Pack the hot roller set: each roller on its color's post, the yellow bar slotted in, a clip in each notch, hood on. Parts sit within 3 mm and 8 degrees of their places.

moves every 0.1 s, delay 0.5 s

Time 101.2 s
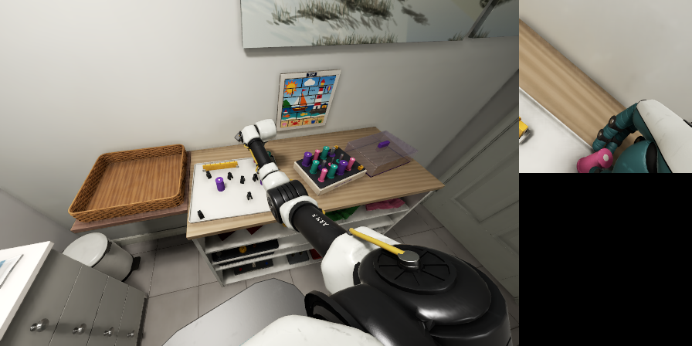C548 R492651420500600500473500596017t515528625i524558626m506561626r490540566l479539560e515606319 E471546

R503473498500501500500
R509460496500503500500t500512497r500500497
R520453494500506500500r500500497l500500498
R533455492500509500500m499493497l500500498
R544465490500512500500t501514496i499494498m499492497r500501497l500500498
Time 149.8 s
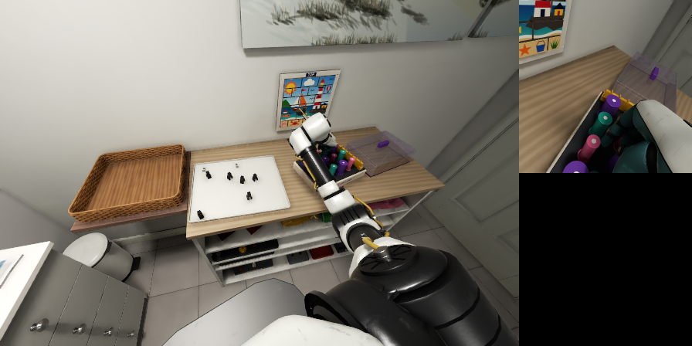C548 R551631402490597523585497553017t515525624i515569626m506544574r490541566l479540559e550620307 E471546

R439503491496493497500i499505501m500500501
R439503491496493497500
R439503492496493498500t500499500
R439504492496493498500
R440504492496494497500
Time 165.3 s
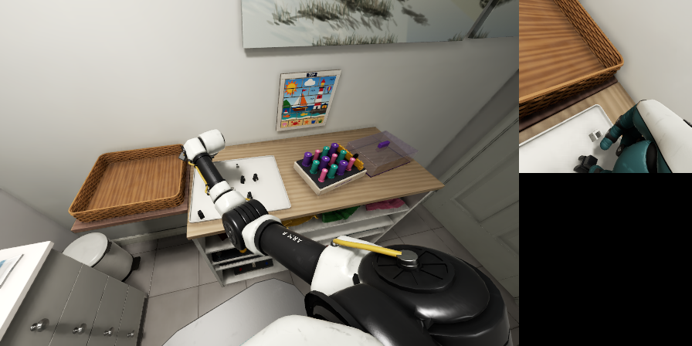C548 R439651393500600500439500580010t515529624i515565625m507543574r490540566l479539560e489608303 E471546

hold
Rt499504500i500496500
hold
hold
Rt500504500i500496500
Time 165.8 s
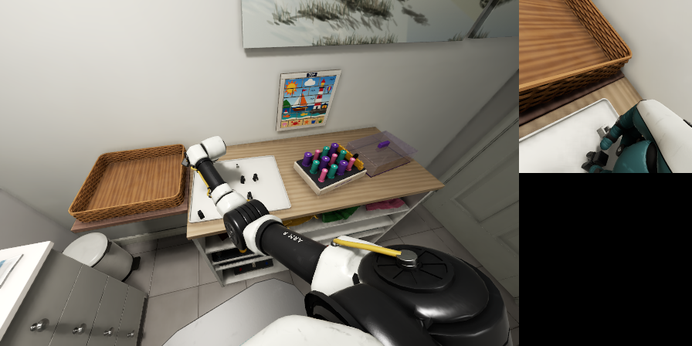C548 R438655393500600500439500579010t515529624i515565625m507543574r490540566l479539560e490608303 E471546

Ri500496500
Rt500504500i500496500
Rt500501499i500498499
Rt501506498i501494498m500500499r500500499l500500498
Rt501511496i502489496m500500497r500500497
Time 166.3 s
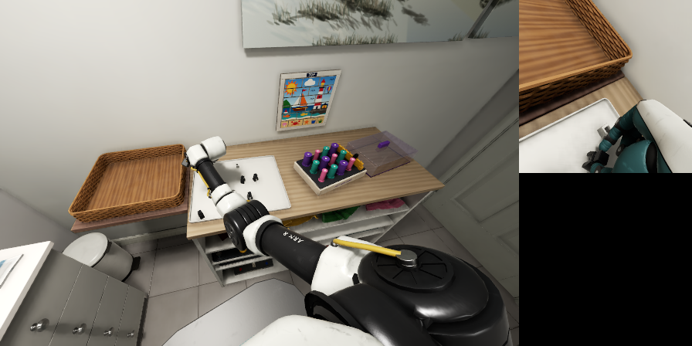C548 R438655393500600500439500579005t515533624i515562625m507543574r490540566l479539560e490608303 E471546

Rt502512496i502489496l501500497
R500497499t501512496i502489496m500500497r500500497
R500490499m500500497r500500497l501500497
R502480499m500500497
R509465499501502500500m500500497r500500497l500500498
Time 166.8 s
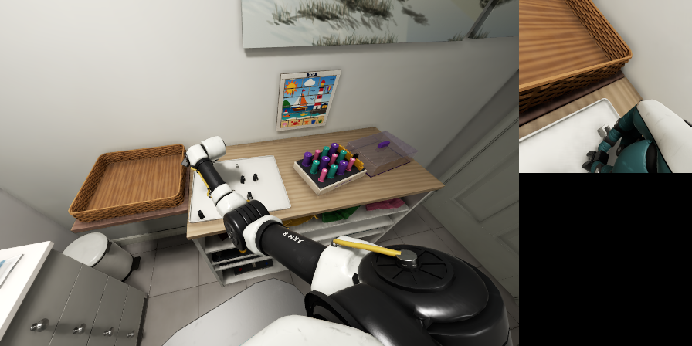C548 R438655393500600500439500579002t515534624i516559625m507543574r490540565l479539559e490608303 E471546

R519455500500505500500m500500497r500500497l500500498
R535456501500509500500
R548465501500513499500t502511497m500500497r499501497l500501498
R557478501500517499500
R559485502500519500500
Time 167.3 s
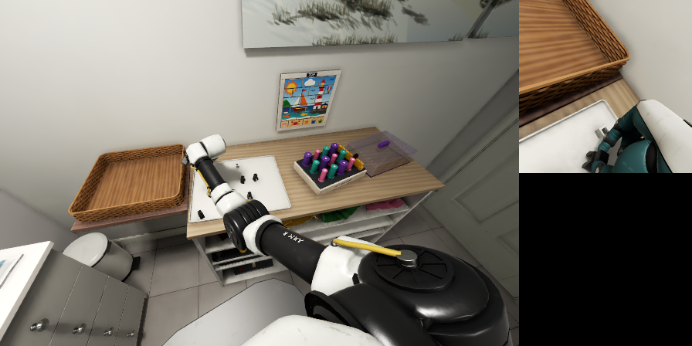C548 R440649393500600500440500580001t515535624i516559625m507544568r491540561l479539555e490608303 E471546

R561491502499520500500m500501498r500501499l500501499
R560492502499520500500
R561492502500520499500
R561492502500520499500r500502499l500501499
R561492502500520499500
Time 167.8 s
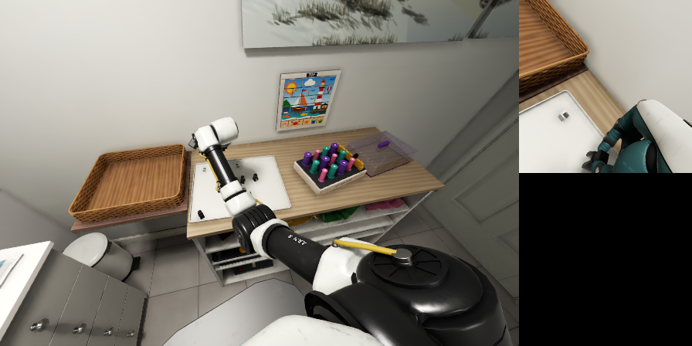C548 R459634394500600501457499590001t515535624i516559625m507544565r490541557l479540552e499615303 E471546

R561492502500520500500
R560493502500519500500
R561492502500520500500
R560492502499520499500
R560492501499520499500
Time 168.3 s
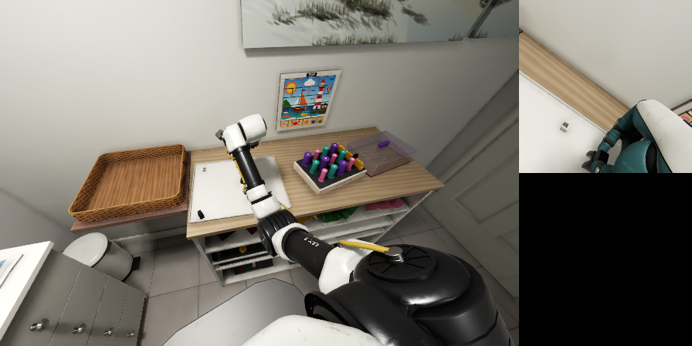C548 R490631395500600500490500599001t515535624i516559625m507545563r490542556l478542551e515621305 E471546

R559492502500519500500
R560492502500519500500
R561492502500520499500
R560492501500520499500
R561492501500520499500
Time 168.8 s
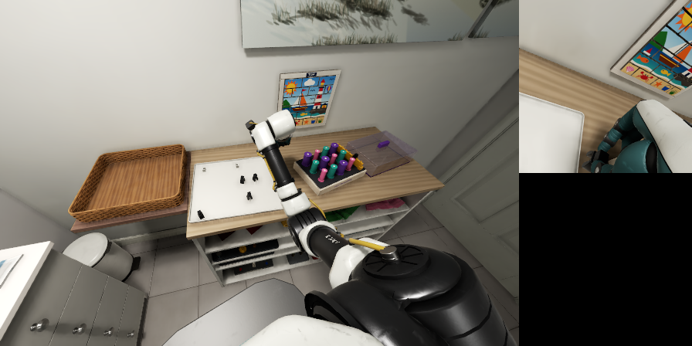C548 R520628397500600500524500597001t515535624i516559625m507545563r490543556l478542551e536621308 E471546

R560492502500519500500
R561491502500520500500
R561491501500520500500
R561491501500520499500
R560492502500519499500
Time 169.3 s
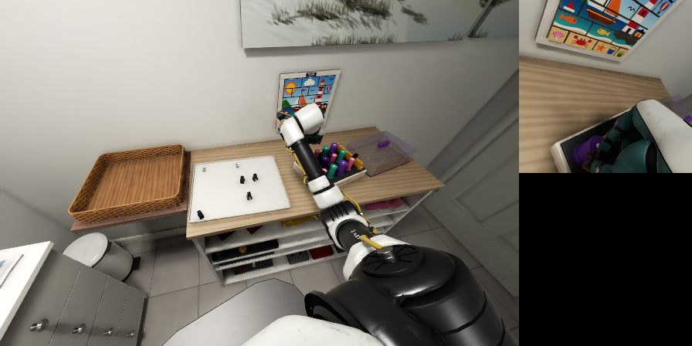C548 R550625398500600500555500584001t515535624i516559625m507545563r490543556l478542551e558614309 E471546

R559495502501517500500
R560500502501515500500
R554512501500511499500
R545523501500506499500
R528526500
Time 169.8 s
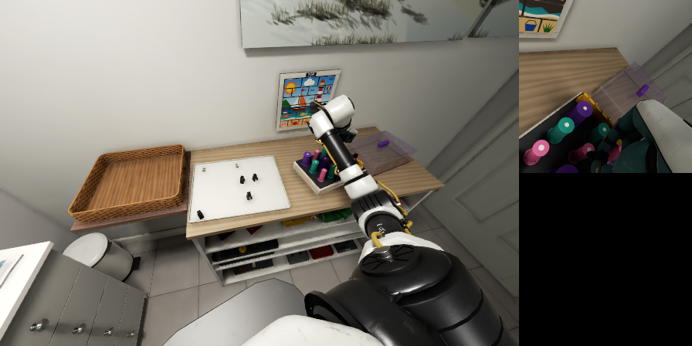C548 R580622400500600500579501561001t515535624i516559625m507545563r490543556l478542551e573603311 E471546

R512522499
R502512498
R499504498
hold
hold
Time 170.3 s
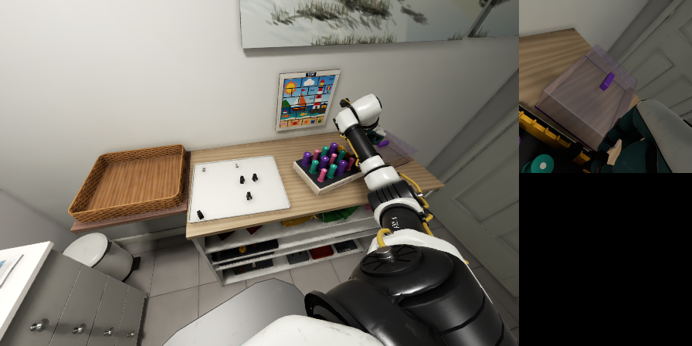C548 R606628401499600500590501544001t515535624i516559625m507545563r490543556l478542551e579598310 E471546

R498500500500502499500
R498502500501503498500
R497505500
R499506499
R500509498
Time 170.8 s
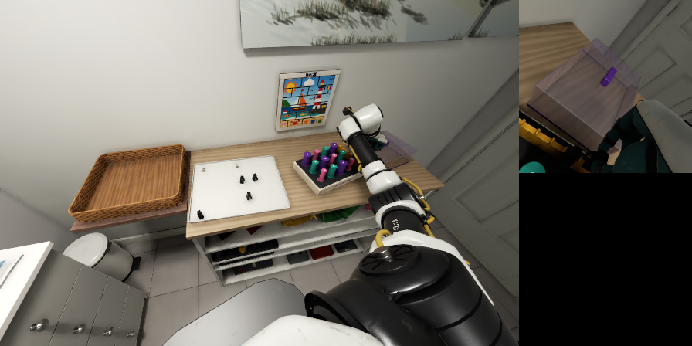C548 R608633401500600500590500544001t515535624i516559625m507545563r490543556l478542551e579599310 E471546

R500511498
R499510498
R499507499
R499505498
R499504498
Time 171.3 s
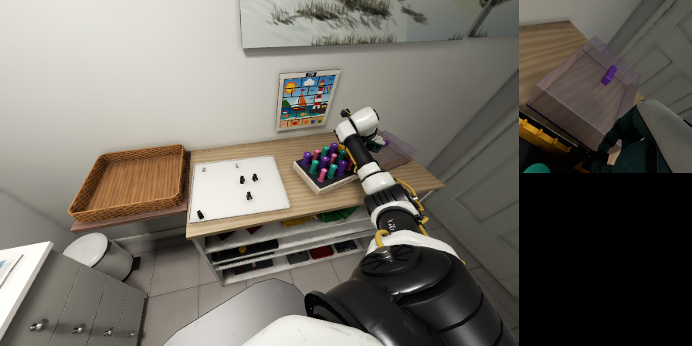C548 R608636402502600501591498542001t515535624i516559625m507545563r490543556l478542551e576601310 E471546

hold
hold
R499500499t501509497i501492497
Rt500503499i500497499
Rt500499500i500501500
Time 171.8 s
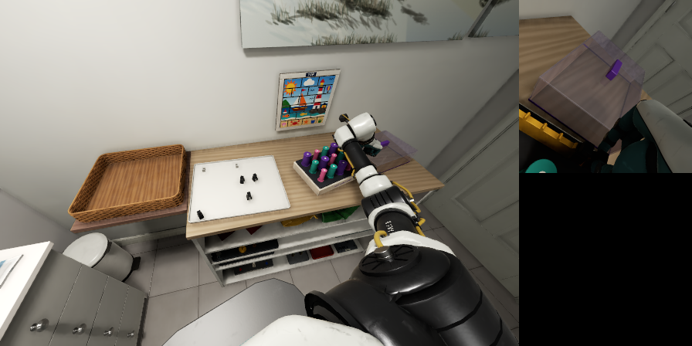C548 R608640402502600501591498542001t515535624i516559625m507545563r490543556l478542551e575602310 E471546

Rt500497500i500503500
Rt500496500i500504500
hold
Rt500497500m500500502r500499502l500499501
Rt500498500i499501500r500498504l501498503
R500496498t500498500i499501500m500499507r500497505l501498506
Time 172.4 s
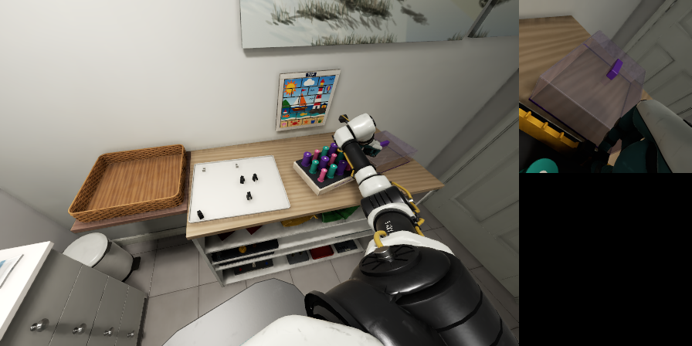C548 R608641402502600501591498542004t515534624i516560625m507545563r490543556l478542551e575602310 E471546

R500489498i499501500m500499504r500499506l500499504
R498480498r500499504
R487468497500499500500m499499504r500500504l500500502
R474462495501497500500
R458469492502494501500r500500502
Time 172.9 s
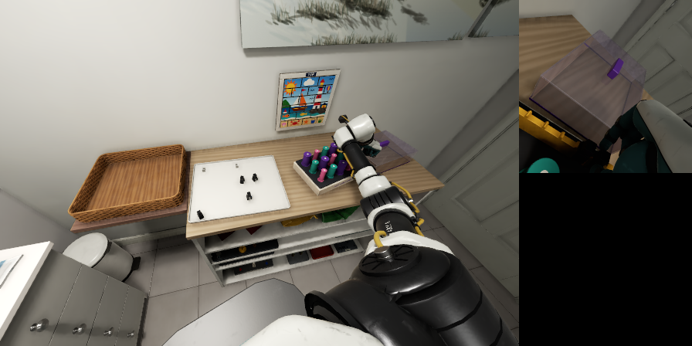C548 R608641402502600501591498542009t515530624i515564625m507544566r490541559l479540554e575602310 E471546

R446483490503490502500m500500502l500500502
R440496489504488503500m500501502r500500501
R439502489504487504500
R439505490504487504500l501499501
R439505491504486504500m500501501
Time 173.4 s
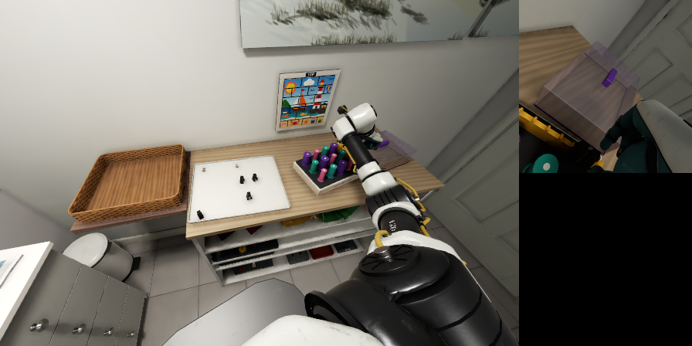C548 R599628401502600502589497546010t515529624i515565625m506542572r490540565l478540558e578601309 E471546

R438505490504486505500
R439505490503486505500
R439505490503486505500
R440505491503486504500
R440504491503487504500
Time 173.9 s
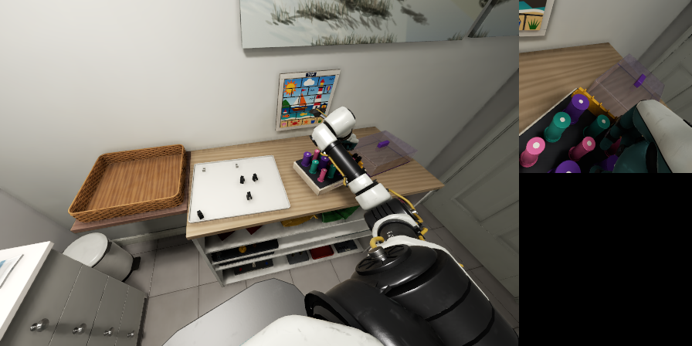C548 R570629396495599509577498563010t515529624i515565625m506543574r490540566l479539560e575610303 E471546

R440504491503487505500
R440505491503487505500
R441505490503486505500
R440505490503486505500
R441504491502487505500
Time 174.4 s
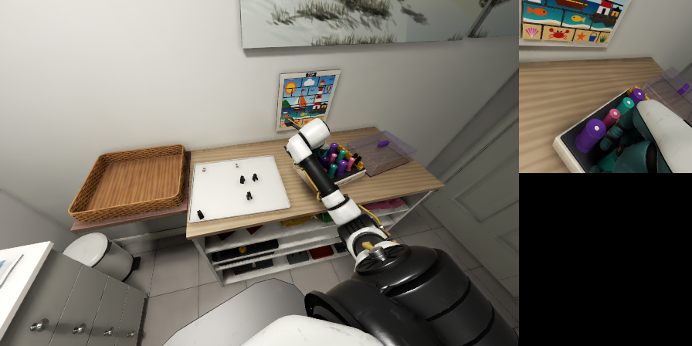C548 R540632392486598512560499580010t515529624i515565625m506544574r490540566l479539560e558623300 E471546

R440506491502487506500
R441507491502487505500
R442512491501489504500
R447515491500493503500
R462517493500497502500
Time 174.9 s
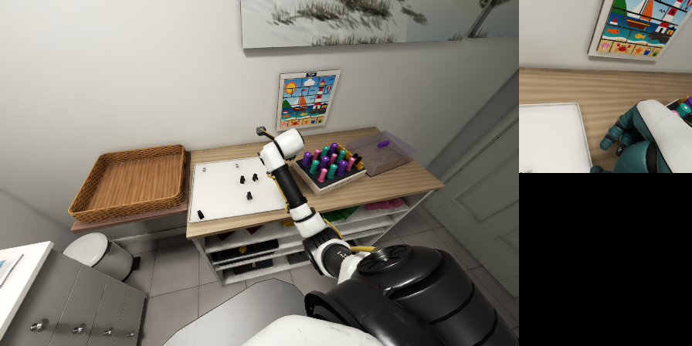C548 R510635388475596512541499591010t515529624i515565625m506544574r490540566l479539560e535631294 E471546

R479515496
R493509498
hold
R500499499
hold
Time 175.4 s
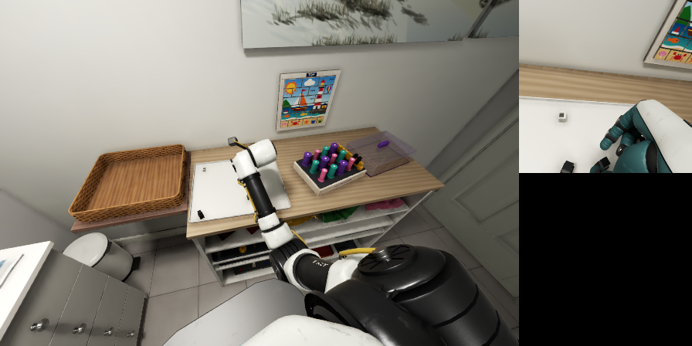C548 R483642384467594509526500596010t515529624i515565625m506544574r490540566l479539560e515632287 E471546

hold
R498503499500499500500
R496509501500498500500
R493519502500497500500
R490524503501497500500
R491522501
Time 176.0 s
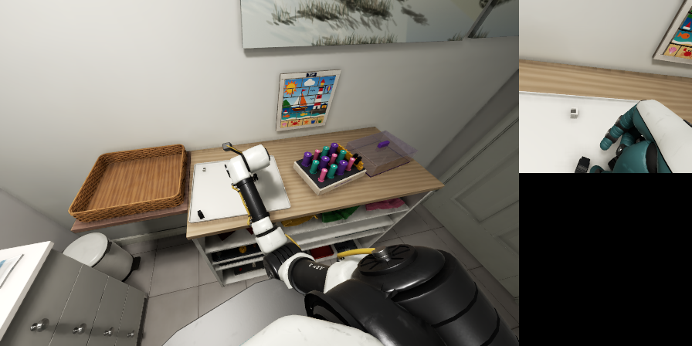C548 R482644384467594509526500596010t515529624i515565625m506544574r490540566l479539560e514632286 E471546

R494515500500499500500
R497506499
hold
hold
hold
